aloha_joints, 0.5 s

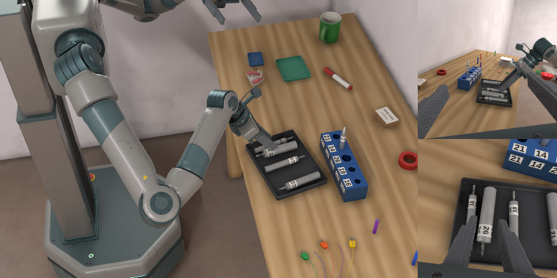R joints 30 54 -34 129 -137 84 41, 586 -306 67, 55 10 -83, 18 -98 0, 34. L joints 28 35 -16 119 -81 56 -20, 572 82 260, 26 -96 -10, -92 -28 27, 128. Torso joints 681. Camera 280 -1505 1366, 7 69 -72, 99 -15 -5
[0.490, 0.612, -0.286, 2.071, -1.422, 0.977, -0.342, 1.00, 0.532, 0.942, -0.595, 2.250, -2.389, 1.473, 0.718, 0.27, 0.681]

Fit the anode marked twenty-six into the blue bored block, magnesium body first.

[0.489, 0.612, -0.286, 2.072, -1.422, 0.977, -0.342, 1.00, 0.499, 0.922, -0.614, 2.203, -2.435, 1.423, 0.698, 0.27, 0.681]
